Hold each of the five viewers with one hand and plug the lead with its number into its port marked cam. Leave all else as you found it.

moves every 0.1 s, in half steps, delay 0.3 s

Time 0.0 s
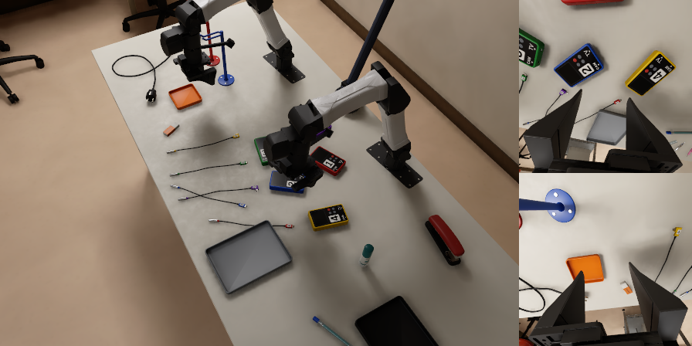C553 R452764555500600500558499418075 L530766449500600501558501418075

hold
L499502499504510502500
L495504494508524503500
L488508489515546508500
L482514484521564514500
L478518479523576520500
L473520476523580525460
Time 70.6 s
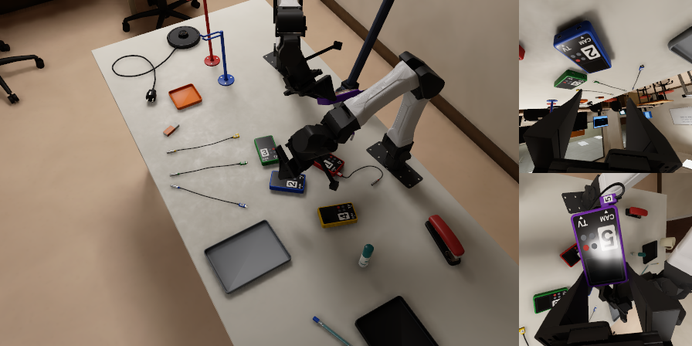C553 R546734490542583464539448424064 L519773453446579528442490419075

R466608576540486512500 L564508445496450439500
R467608583539482511500 L568500447496450439500
R469604585534482507500 L569496451493454439500
R472604579531484504500 L567494455492456440500
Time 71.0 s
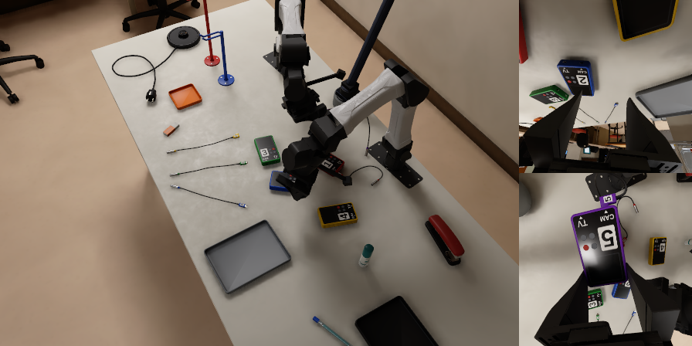C553 R541757498530595491539479410064 L529776442474595515473508404075

R483592559521488503500 L559496463493464447500
R494576532 L547502471494472457500
R501560516504498499500 L528520483500484470500
R502544509503500497500 L507534493504492483500
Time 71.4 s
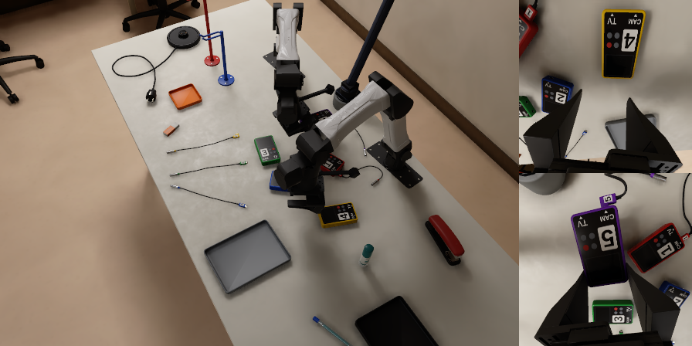C553 R535777513523596515550502413064 L542775433510599508506508400075

R501530507 L499528499503496492500
R503520506
hold
R503504503501500499510
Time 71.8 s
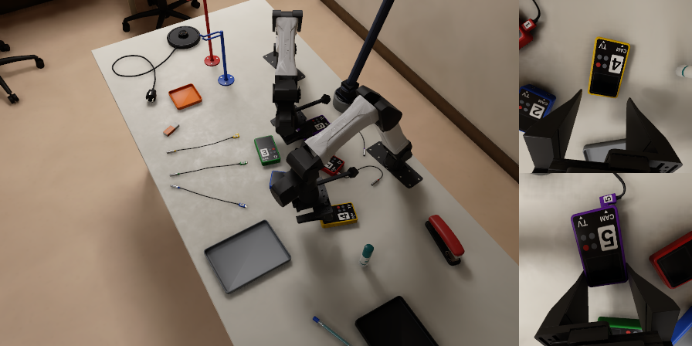C553 R535788516523596518551504414064 L546779431527596511516507402075

R500500503
R499496501
R501494501
R501494501
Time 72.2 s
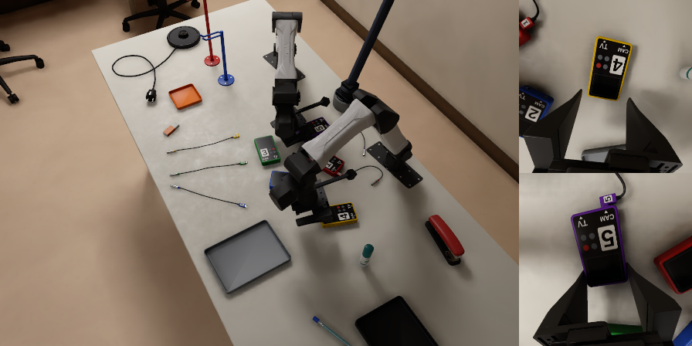C553 R535789516523596518551504414074 L546779431527596511517507402075

R500496500499500499500
R500496500
hold
hold
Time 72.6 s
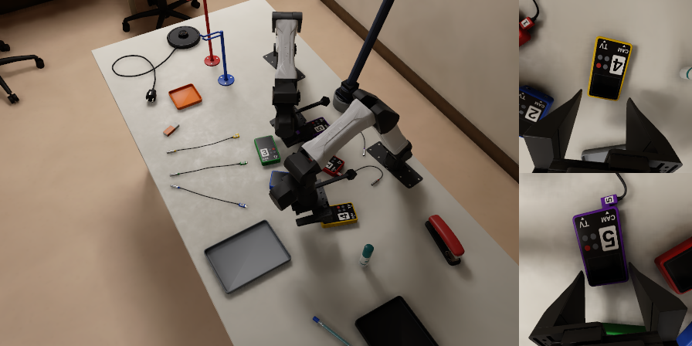C553 R535789517523595518551504414074 L546779431527596511517507402075

R500476497 L496516496500500497500
R493452493499500501500 L493528495500500494500
R470434484496500504500 L497534497
R437432478494502505500 L500534500
R406448474491504508500 L500532500499500499500
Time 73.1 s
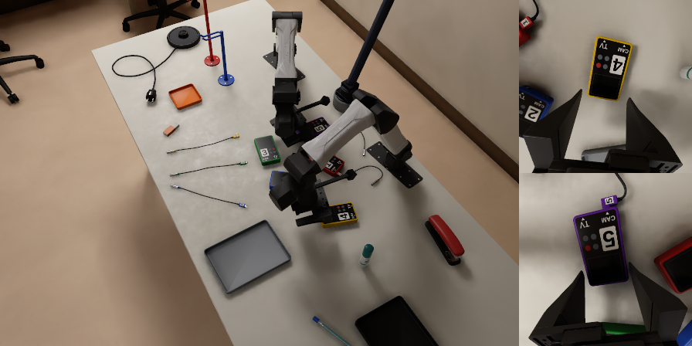C553 R535786516523595518551504414074 L546781431528595512516507402075

R385470474491504511460 L499530499
R375490478491506514460 L501526499
R371502482491506514460 L501520499
R372508492492506515500 L500512500
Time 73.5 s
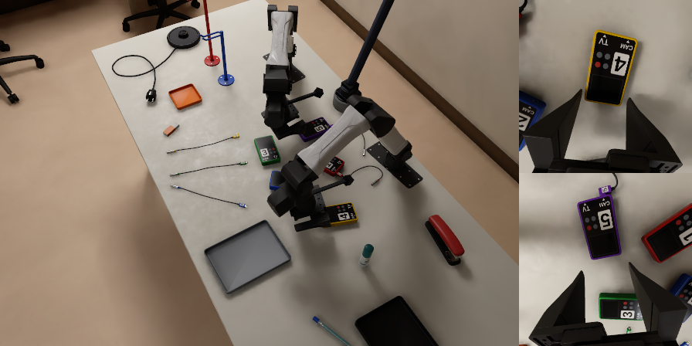C553 R522775512520597513548502412073 L546787430530595512516507402075

R371510500494504514500 L500506500499500499460
R369514510495506515500 L501504499499500499460
R370520514495506515500 L501504499499500499460
R391530517498504513500 L500502500499500499490
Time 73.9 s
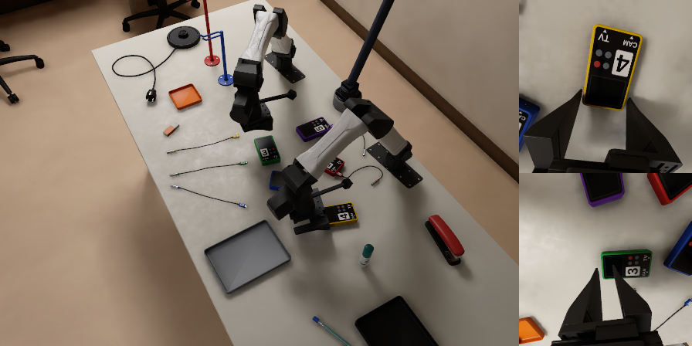C553 R499776509511599507544501410024 L546790430530595512516507402074

R421536517500502508500 L500502500499500499490
R455538513 L501504499499500499490
R481536506501500501500
R494526503
